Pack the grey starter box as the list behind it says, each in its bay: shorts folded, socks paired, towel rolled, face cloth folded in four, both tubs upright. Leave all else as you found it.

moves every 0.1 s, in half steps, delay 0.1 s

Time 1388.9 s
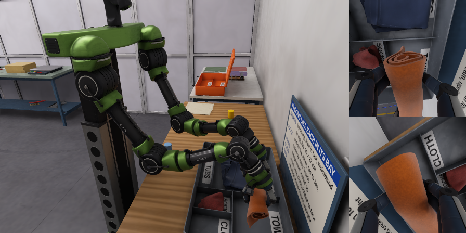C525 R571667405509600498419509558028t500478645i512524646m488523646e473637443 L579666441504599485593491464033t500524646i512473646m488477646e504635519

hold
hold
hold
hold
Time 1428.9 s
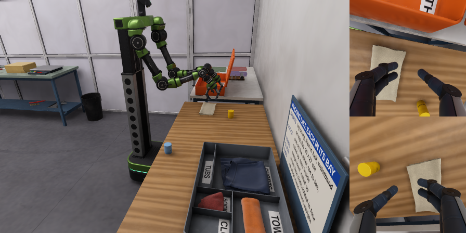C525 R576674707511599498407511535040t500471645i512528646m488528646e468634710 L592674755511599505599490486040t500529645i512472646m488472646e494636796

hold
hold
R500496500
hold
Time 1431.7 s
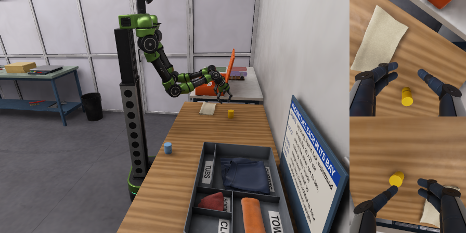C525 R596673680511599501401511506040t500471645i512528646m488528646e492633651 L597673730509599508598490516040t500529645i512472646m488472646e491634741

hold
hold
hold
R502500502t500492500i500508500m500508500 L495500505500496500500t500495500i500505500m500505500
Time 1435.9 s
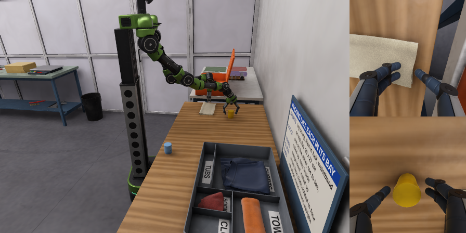C525 R610700685500600500401500513071t500455645i512544646m488544646e516616660 L577699762497600491525509596029t500523645i512478647m488478647e487636749

hold
Rt500509500i500492500m500491500 L499504496
Rt500512500i500488500m500488500 L499512496
Rt500512500i500488500m500488500 L501516496
Rt500512500i500488500m500488500 L501516496
Rt500503500i500498500m500498500 L501516496
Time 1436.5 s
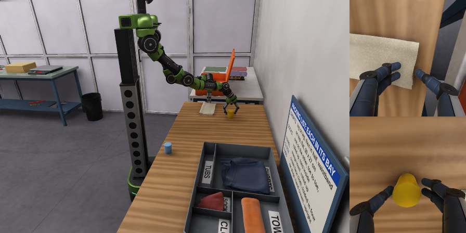C525 R610700685500600500401500513049t500466645i512533647m488533647e516616660 L577702762497600491525509596029t500523645i512478647m488478647e488636749

Rt500511497i500492498m500491498 L499516496
Rt500519494i500486496m500485496 L500514498
Rt500525491i500481495m500479494 L500512498
Rm500479494 L498510498
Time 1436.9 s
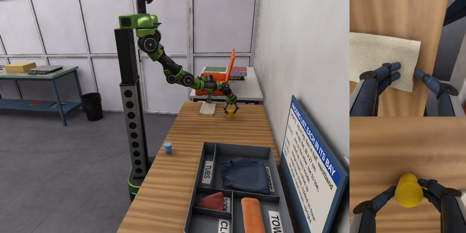C525 R610700685500600500401500513040t500472644i512528646m488530646e516616660 L577705761497600491525509596029t500523645i512478647m488478647e488636749

Rt500523492i500482495m500477494 L498508498
L498508498
L498508498
L498508498
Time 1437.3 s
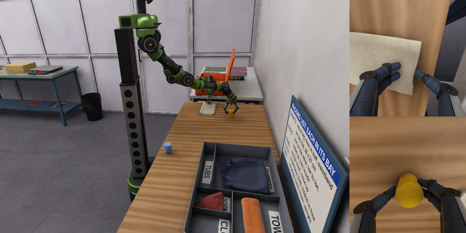C525 R610700685500600500401500513039t500473644i512527646m488530646e516616660 L577707761497600491525509596029t500523645i512478647m488478647e489636749

L498508500
hold
hold
L498502498
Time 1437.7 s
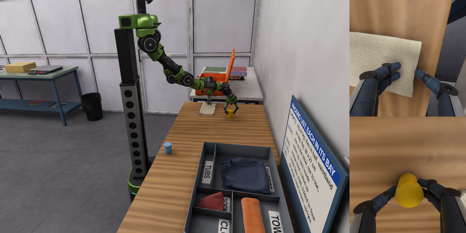C525 R610700685500600500401500513039t500473644i512527646m488530646e516616660 L577708761498600491526510596029t500523645i512477647m488478647e489636749

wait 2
R498480500t500522493m500478494 L498502498494500501500t500496501i500506500m500505500
R498460498 L497504496488500504500t500496500
R496434499 L497504494488500504500t500495500m500505500
R493418495 L495504495490500504500t500495500i500506500m500506500
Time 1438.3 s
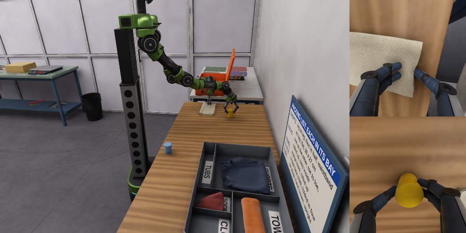C525 R610696685500600500401500513039t500473644i512527646m488530646e513618659 L578708761496599487525514596022t500520645i512481647m488481647e490635749

R478412477500504500500 L495504493490500502500t500495500i500506500
R460414454500508500500 L495504493490500502500i500506500m500506500
R441430430500512500500 L495504493490500504500t500495500i500507499m500506499
R430442418500516500500 L495504493488500504500i500507499m500506499
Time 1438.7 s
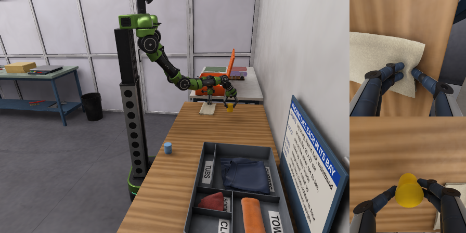C525 R606681680501600500401501516039t500473644i512527646m488530646e504626654 L577708760495598481525520595012t500515645i512486647m488486647e490635750

R426452412500516502500 L495504493485500504500t500496501i500506500m500506500
R425456410498516502500 L495504495483500505500t500496500i500506499
R423462411498516502500 Lt500501500i500507499m500506500
R419468411498518502500 L495506497i500508499m500507499
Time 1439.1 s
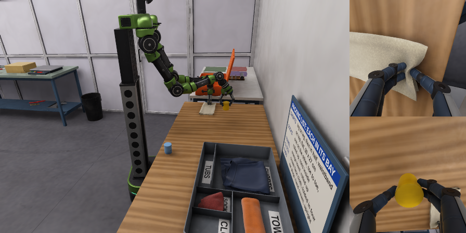C525 R593672665501600500403501525039t500473644i512527646m488530646e492633647 L577708759493596473525528593006t500512646i512489648m488489648e492634751

R415476412500518502500 Lt500501500m500508499
R411482411500518502500 Li500503498m500508498
R409488413498518502500 Lt500491497i500510496m500509496
R410492415498518502500 Lt500481492i500517492m500516492
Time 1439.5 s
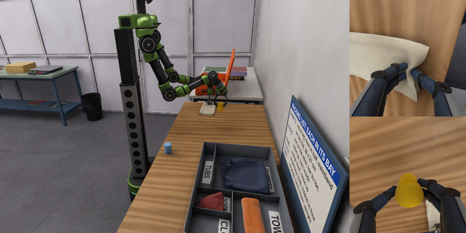C525 R578668649501600501407500536039t500473644i512527646m488530646e478639641 L577707758492595471525530592006t500514646i512491648m488492648e492634751

R410492415498518500500 Lt500474486i500523488m500522488
R410492415498518500500
R409492413498518502500
R410492415500516502500 Lm500521489
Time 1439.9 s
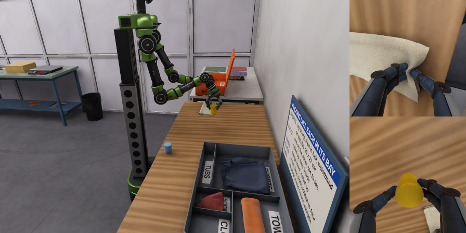C525 R562667634501600500411501546039t500473644i512527646m488530646e464641638 L577708758492595471525530592002t500512645i512493647m488493647e492634751

R412492415500516500500t500521494
R412490417498516500500
R417490422498516500500
R422492431498514502500
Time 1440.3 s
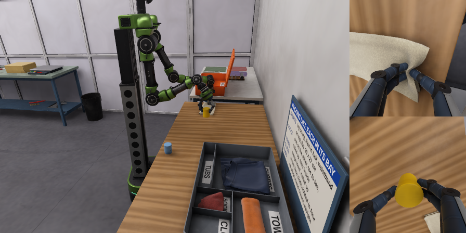C525 R547665618501600500416500555039t500472645i512527646m488529646e451642638 L577708758492595471525530592002t500512645i512493647m488493647e492634751

R439494445498512502500i500484496m500480494
R453496459498510502500i500485496
R474496476t500521494
R486498490t500520494
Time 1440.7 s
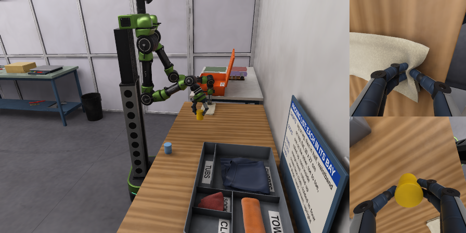C525 R536664608500600500420500561039t500472645i512527646m488529646e445641641 L577708758492595471525530592002t500512645i512493647m488493647e492634751

hold
hold
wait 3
R500500502
hold
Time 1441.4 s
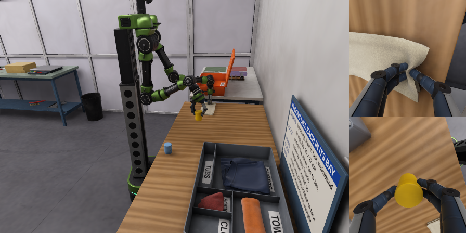C525 R536664608500600500421500561039t500472645i512527646m488529646e445641641 L577708758492595471525530592002t500512645i512493647m488493647e492634751

hold
R500498502
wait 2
L495496497504500499500
L495486495506500499500
L494472489512500496500
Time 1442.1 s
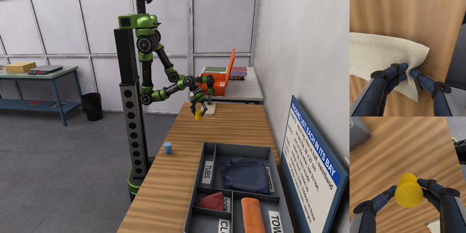C525 R536664608499600500421500561039t500472645i512527646m488529646e445641640 L577707758493596473525528593002t500512645i512493647m488493647e491635751

L493458483517500495500i500521489
L491452471521500495500
L490450465523500494500
L488454461523500494500
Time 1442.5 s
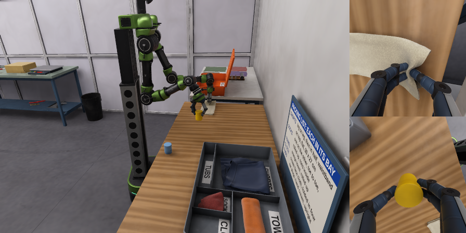C525 R536664608500600500421500561039t500472645i512527646m488529646e445641641 L576699754496599484525516595002t500512645i512493647m488494647e487636748

L488460463521500495500
L489468469517500495500
L492476477512500496500
L494486487
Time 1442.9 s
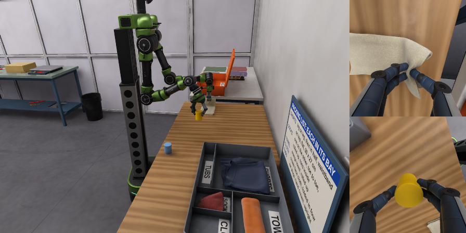C525 R536664608499600500421500561039t500472645i512527646m488529646e445641640 L574693748499600496526505597002t500512645i512493647m488494647e484637745

hold
L498498498
hold
hold
L497496492506500499500
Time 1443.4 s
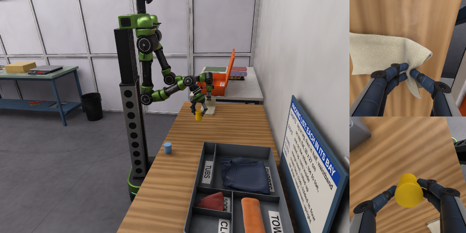C525 R536664608499600500421500561039t500472645i512527646m488529646e445641641 L574693747499600496526504597002t500512645i512493647m488494647e484637744

L493492483512500498500
L489488469517500495500
L487484457521500495500
L484482448527500492500
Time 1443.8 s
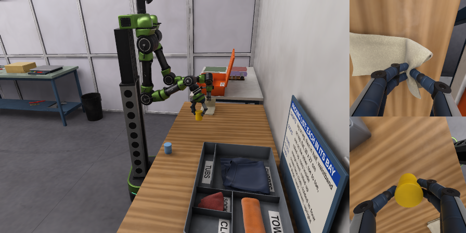C525 R536664608499600500421500561039t500472645i512527646m488529646e445641640 L573691743501600506526494596001t500512645i512493647m488494647e483637742

L483482442529500491500
L480486438533500491500
L482494438533500491500
L482504436533500493500
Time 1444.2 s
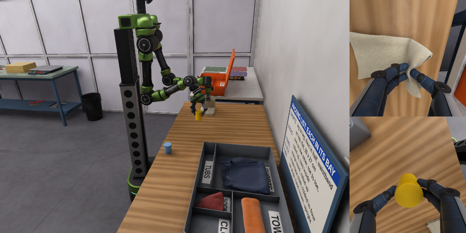C525 R536664608499600500421500561039t500472645i512527646m488529646e445641640 L570689733507597525525474593001t500512645i512494647m488494646e482637737

L482514438533500493500
L481520440531500493500
L481524442531500491500
L481528444529500491500
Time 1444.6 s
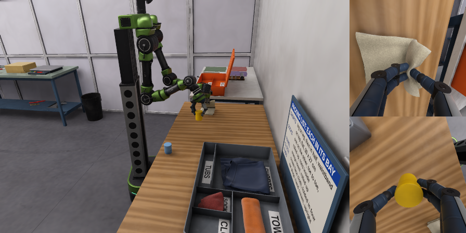C525 R536664608499600500421500561039t500472645i512527646m488529646e445641640 L567692722511589544523455586001t500512645i512494647m488494646e485635729

L483534446529500491500
L486536452525500494500m500519490
L488534459521500495500
L489528469515500496500
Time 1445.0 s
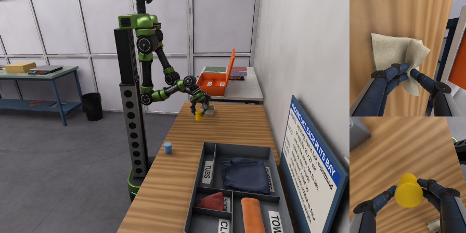C525 R536664608500600500421500561039t500472645i512527646m488529646e445641640 L565698713515580558521440577001t500512645i512494646m488495646e492629718

L491520479512500496500
L494510489
hold
hold
